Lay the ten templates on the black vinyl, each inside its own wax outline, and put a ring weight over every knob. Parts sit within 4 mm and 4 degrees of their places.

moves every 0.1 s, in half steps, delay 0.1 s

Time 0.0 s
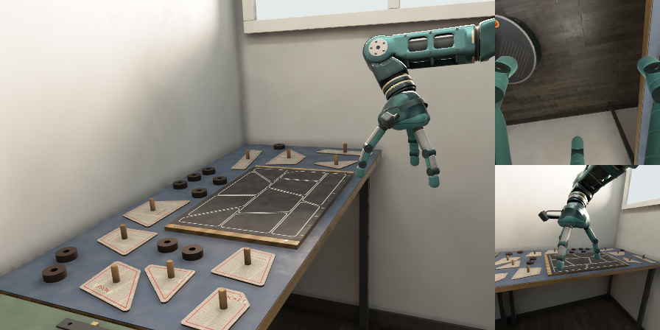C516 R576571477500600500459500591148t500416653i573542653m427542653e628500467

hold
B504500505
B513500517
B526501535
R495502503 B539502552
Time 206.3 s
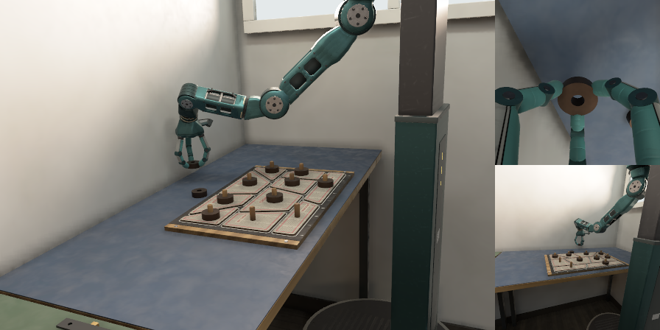C516 R448598624500600501531501405039t500472651i524514652m476514651e518551604

R532474397499478498500
R536486392501476497500
R539494393500476500500
R543498395500476500500
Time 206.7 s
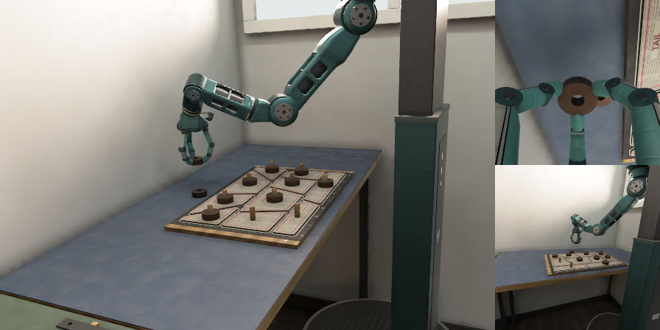C516 R454591603501600501545501411039t500472651i524514652m476514651e524556594

R546500396499476498500
R546500396499476498500
R547500395499476498500
R549500397499476498500
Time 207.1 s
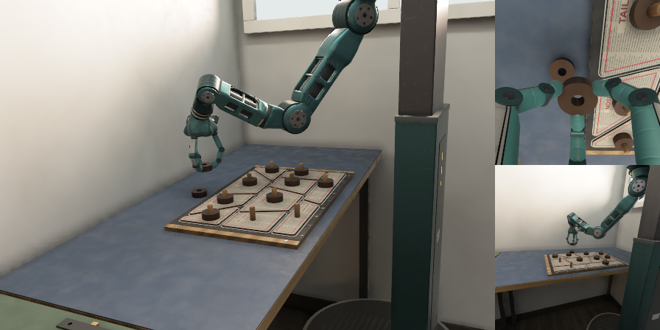C516 R463591582501600501560501420039t500472651i524514652m476514651e531560586

R551500397499476498500
R552500399498476501500
R553500401498476501500
R556500401497476499500
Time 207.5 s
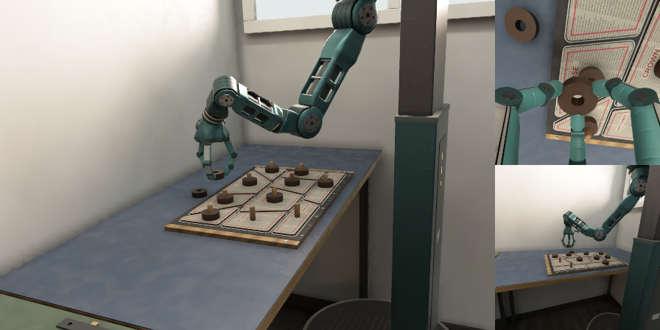C516 R473591560500600501573501431039t500472651i524514652m476514651e538562577

R556500401499476498500
R559502402498476501500
R560506404498476501500
R558514412498476501500
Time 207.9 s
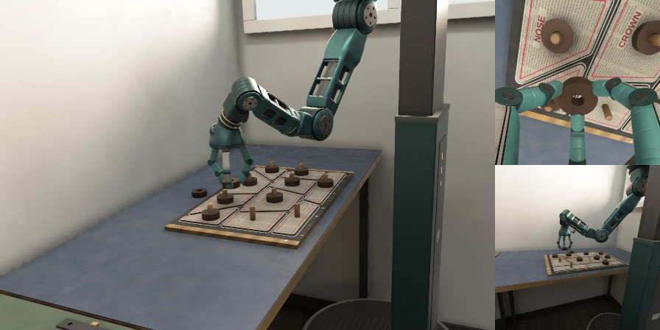C516 R485592540500600501583500445039t500472651i524514652m476514651e544562570

R554520421499478498500
R542522446499484498500
R525520468498490501500
R510512486498496501500
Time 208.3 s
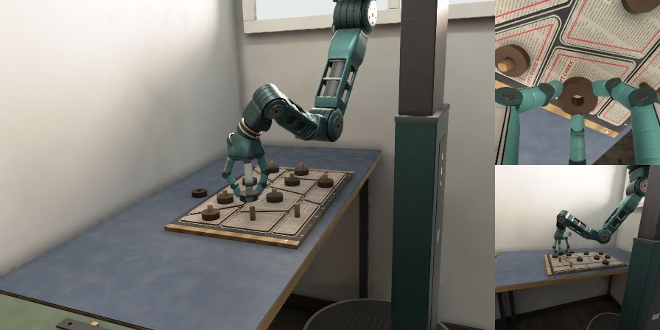C516 R496596524500600501591500458039t500472651i524514652m476514651e550562564

hold
hold
hold
R499502503
R498504504
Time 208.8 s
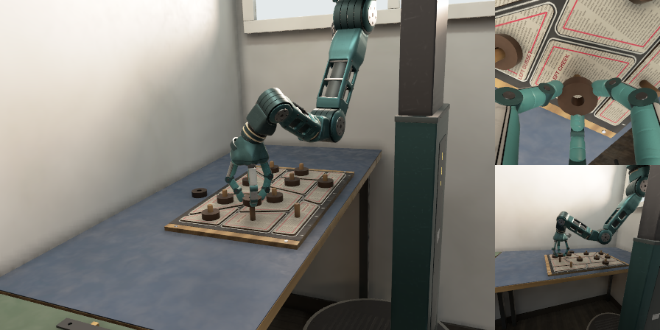C516 R497597522500600500591500460039t500472651i524514652m476514651e551563564

R499510503
R500516500
R500528500
R500536500
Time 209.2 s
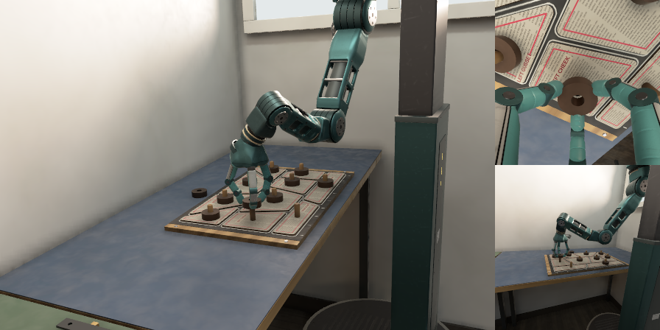C516 R497600522500600500591500460039t500472651i524514652m476514651e551563565

R501538502
R500530500
R500518500
R500508500
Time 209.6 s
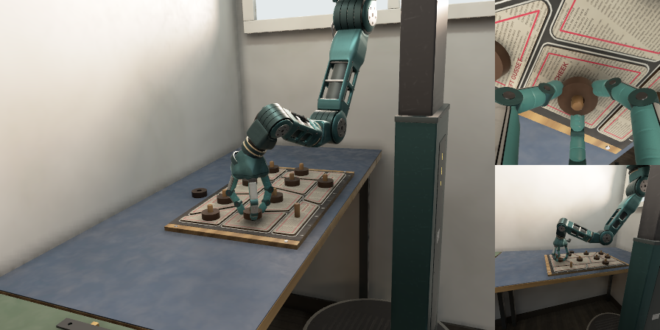C516 R497607523500600500591500460039t500472651i524514652m476514651e552564566

hold
R501500502
hold
hold
R500500500t500520492i474485486m525486487
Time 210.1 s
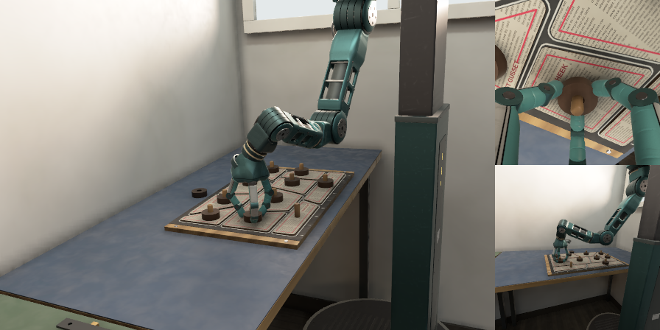C516 R497608523500600500591500460039t500472651i524514652m476514651e553565567

R500502500t500507498i491495497m509495497
Rt500499500i501500500m499500500
Rt500499500
Rt500499500i501501500m499501500
R500500500t500498500i501501500m499501500
R500488500t500494500i505503500m495503500
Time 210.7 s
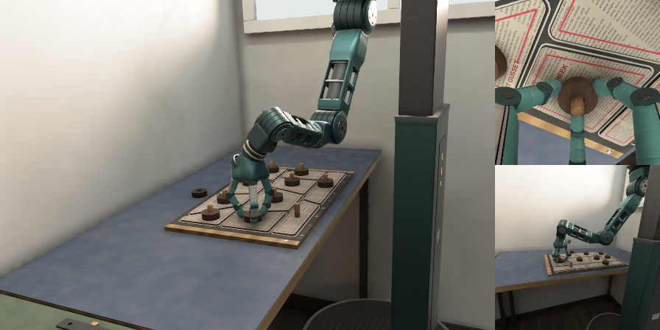C516 R497608523500600500591500460044t500469652i526515652m474515652e553565567

R498470501t500490500i509505500m492505500
R488444507t500493500i507504500
R477426519
R461426536
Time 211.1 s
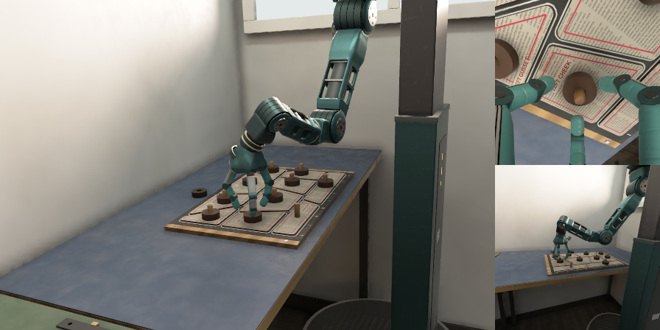C516 R495601523499600500592500460061t500461652i534519652m466519652e552564566

R451442554
R443464571501502497500
R437482584
R437496591
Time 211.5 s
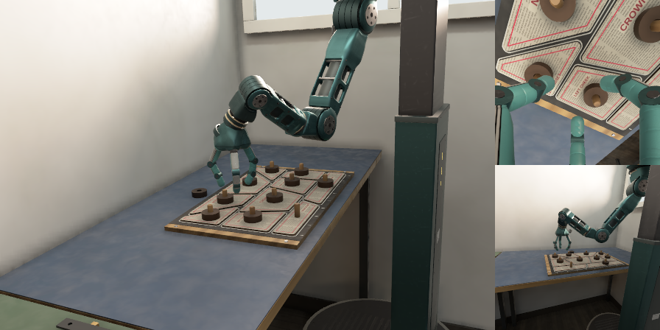C516 R485590535501600500591499459063t500461652i534520652m465520652e545562568

R436504594
R439508595
R441508594
R443510597501500502500
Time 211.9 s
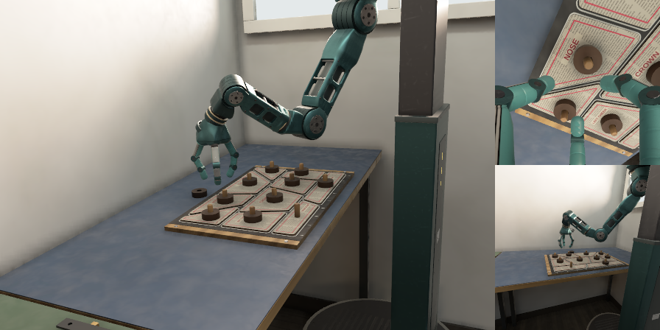C516 R472591555501600500591499459063t500461652i534520652m465520652e539562576

R444514596
R449524596
R453534591
R463548580
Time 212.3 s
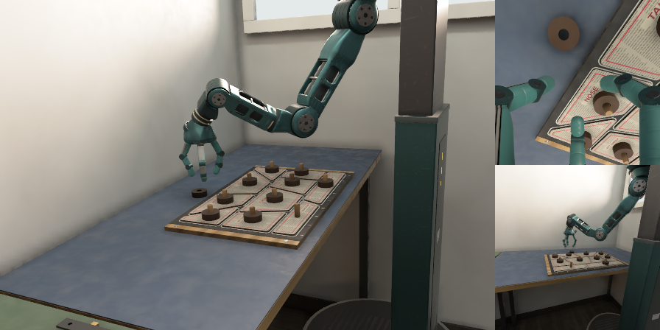C516 R461595574501600500591499459063t500460652i534520652m465520652e535562585

R473558566
R485552547501498502500
R492536529
R499516513
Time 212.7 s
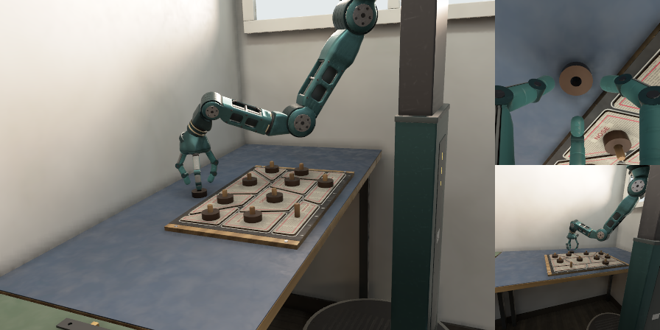C516 R456604586501600500591499459063t500460652i534520652m465520652e534563592

R500506504
hold
hold
R498510501t500502500i498499500m502499500
R498522501t500504500i496498500m504498500
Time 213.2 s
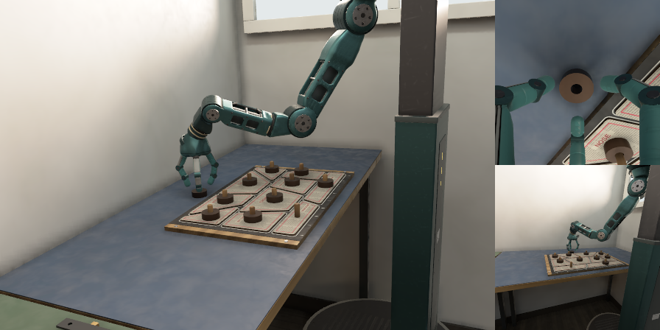C516 R456607588500600500592500460063t500460652i534520652m465520652e535564593

R499530503t500504500
R498528501t500504500i496498500m504498500
Rt500504500i496498500m503498500
R500506500498500501500t500504500i496498500m503498500
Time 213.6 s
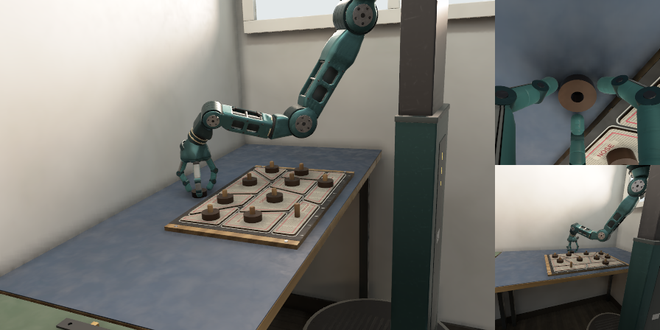C516 R456612588500600500592500460054t500465652i530518652m469518652e536564593

Rt500504500i496498500m503498500
Rt500504500i496498500m503498500
Rt500504500i496498500m503498500
Rt500499500i501500500m503498500
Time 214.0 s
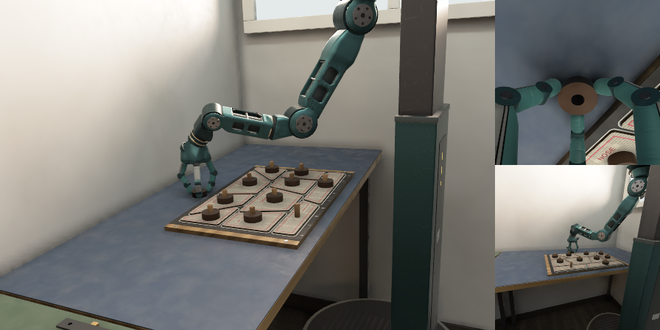C516 R456613588500600500592500460046t500469652i527515652m473516652e536564593

Rm500500501
Rt500510497i487492495m512493496
R500496500t500522492i473485487m524486488
R500492500t500529486i465480478m533481479
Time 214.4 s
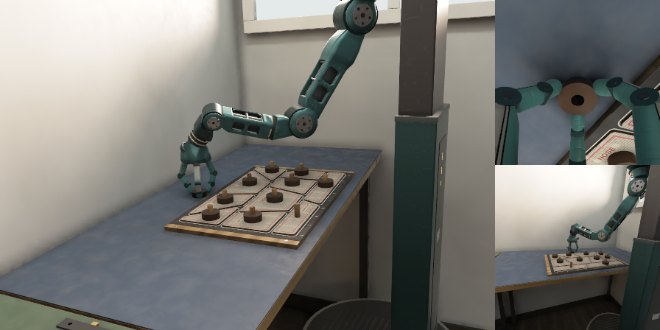C516 R456613588500600500592500460041t500471652i525514652m475514652e536564593

R502480499t500527487i467481479
R504466495
R513442483500496500500
R522424467501494502500
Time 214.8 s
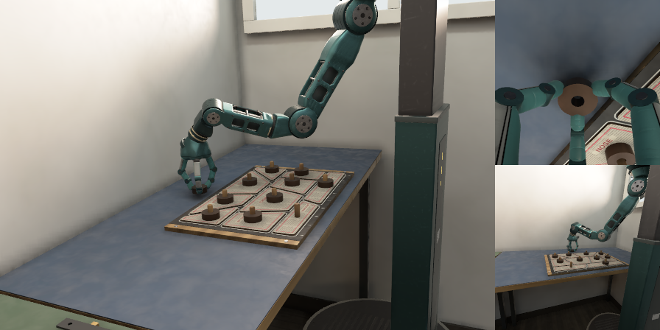C516 R456608587500600500592500460039t500473652i524514652m476514652e536564593

R536424452503492501500
R550440440502490499500
R563460430501488497500
R573476424499488498500
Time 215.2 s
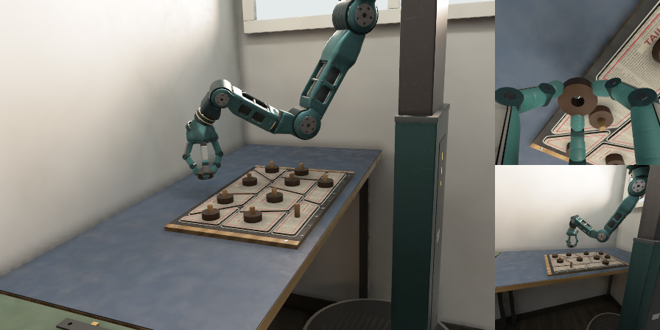C516 R464594577499600501594501466039t500473652i524514652m476514652e538565589

R578488421499488498500
R581494421499486498500
R582496420501486497500
R581498421502486499500
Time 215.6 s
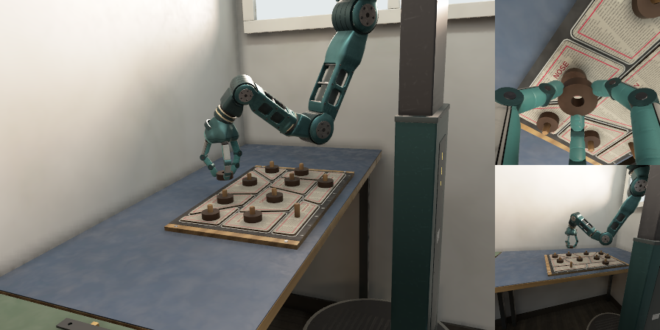C516 R480592561499600500597501475039t500473652i524514652m476514652e546568584

R583500422499486498500i467483480
R584498424499486498500i467483480
R585498425499486498500i467483479
R585498425497486499500i467483479
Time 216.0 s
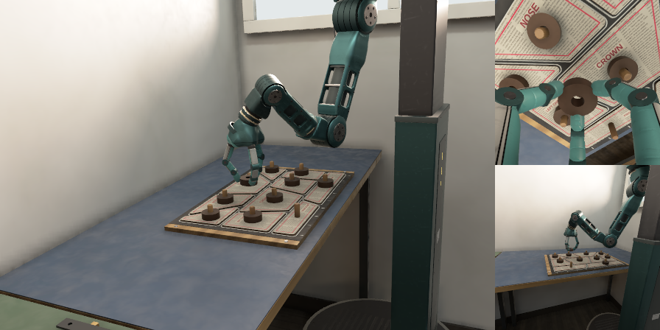C516 R495592547500600501599500483039t500473652i524514652m476514652e554570580

R588502429497486499500i467483480
R587504431499486498500i467483480
R585512435499486498500i467483480
R575520443500488500500i467483480
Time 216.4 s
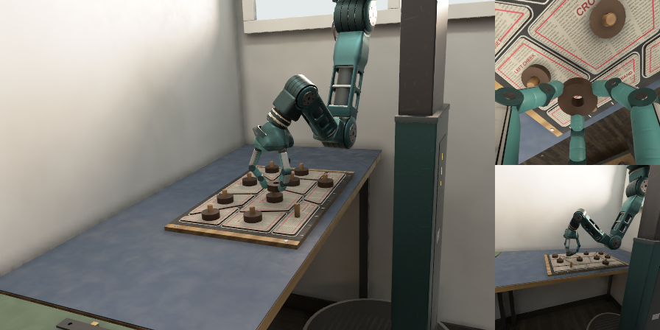C516 R515592530500600500600500494039t500473652i524514652m476514652e562571576

R556524461500492500500i467483480
R531522478499494498500i467483480
R514514492i467483480
Ri467484480
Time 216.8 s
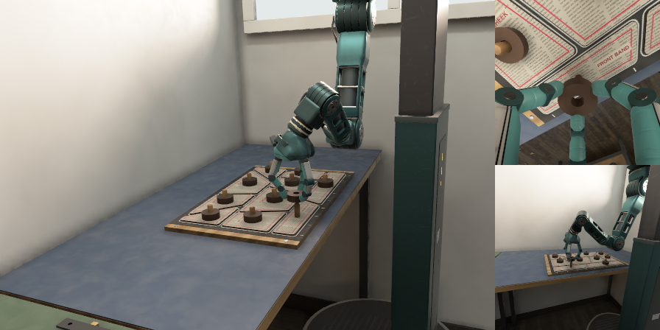C516 R525597523500600500600500500039t500473652i524514652m476514652e567572575

Ri467484480
Ri467484480
Ri467484480
R498500504i467484480
R497504507i466484480
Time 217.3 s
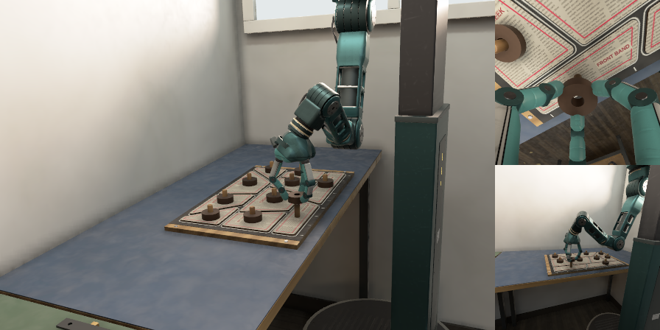C516 R525597523500600500600500500039t500473652i524514652m476514652e567572575

R499512506i466484480
R499518503i466484480
R500528500i466484480
R500536500i466484480
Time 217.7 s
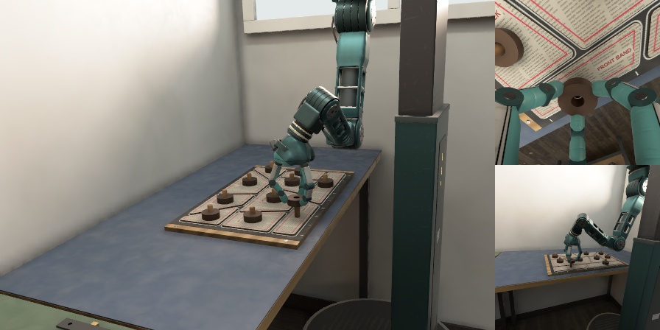C516 R525600524500600500600500500039t500473652i524514652m476514652e568572577

R502536499i466484480
R502528499i466485480
R502518499i466485479
R500510500i466485480
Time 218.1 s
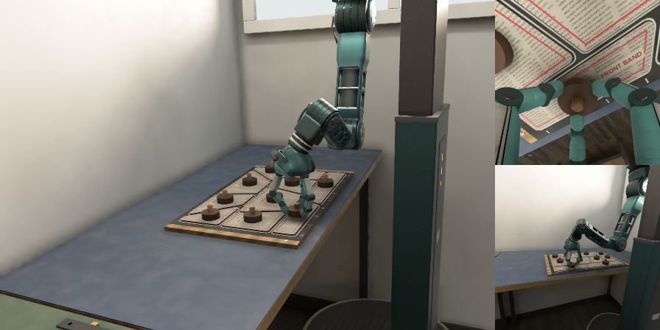C516 R525607523500600500600500500039t500473652i524514652m476514652e569573579

R500504500i466485480
Ri466485480
Ri466485480
Ri466485479
Rt500520491i473488486m526486486
R501500502t500507498i490496497m509495497
R500502500t500499500i501500500m499500500
Rt500499500
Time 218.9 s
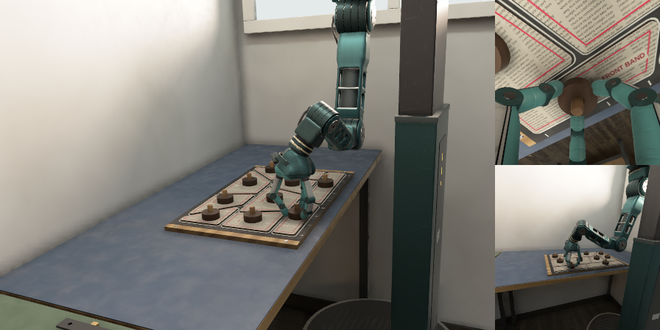C516 R525608523500600500600500500040t500472652i524514652m475514652e569573580

Rt500499500i501501500m499501500
Rt500498500i501501500m499501500
R501500502t500494500i505503500m496503500
R501488502t500490500i509505500m492505500
R500476500t500492500i507504500m493504500
R497460495500498500500
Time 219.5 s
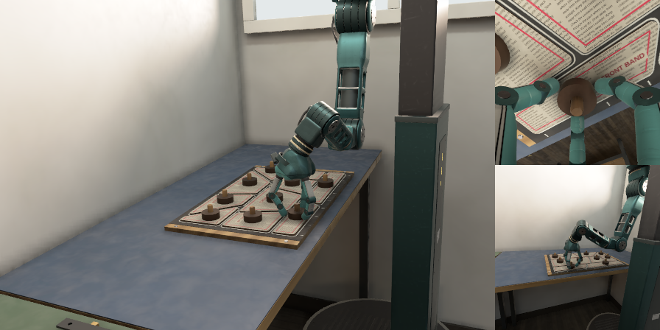C516 R525608523500600500600500500053t500465652i530517652m470518652e569573580

R494448490501496502500m499501500
R488430481501492502500
R483418473502488499500
R479414471502488499500
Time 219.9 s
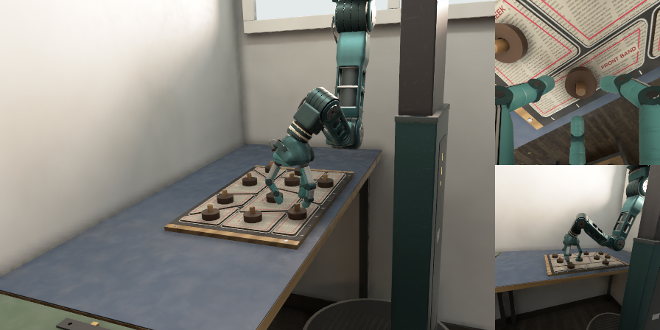C516 R524597521499600500600501503063t500460652i534520652m466520652e567571574

R481420474500488500500
R486440481500492500500
R491462489500494500500
R497482495
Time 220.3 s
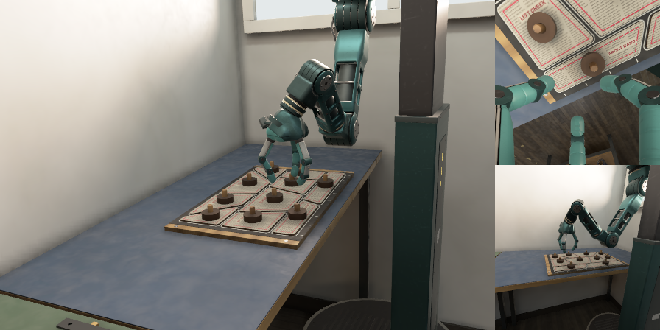C516 R520582516500600500599500511063t500460652i534520652m466520652e561566564

hold
hold
hold
hold
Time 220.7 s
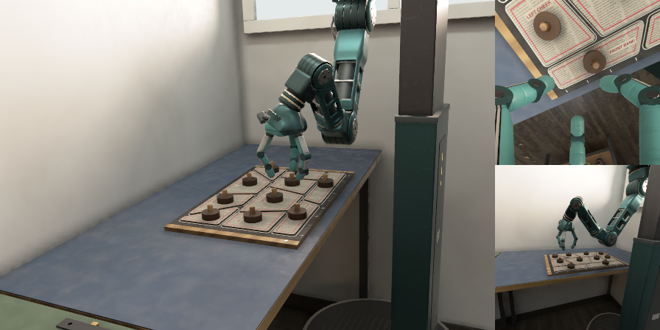C516 R520579515500600500599500512063t500460652i534520652m466520652e560565562

hold
hold
hold
hold
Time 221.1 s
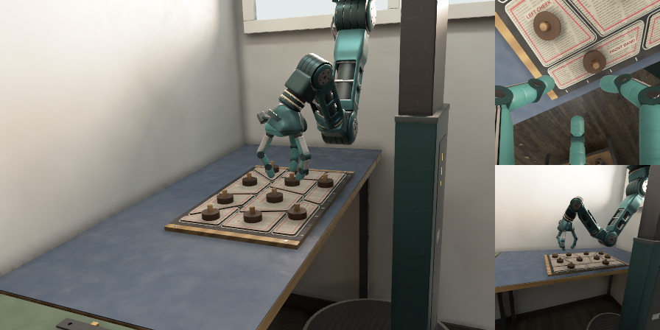C516 R520579515500600500599500512063t500460652i534520652m466520652e560565562

hold
hold
hold
hold
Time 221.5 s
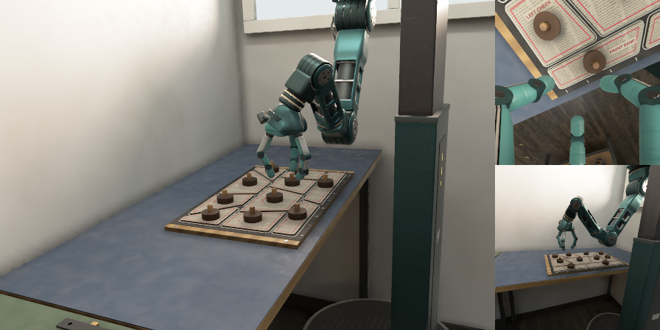C516 R520579515500600500599500512063t500460652i534520652m466520652e560565562

done
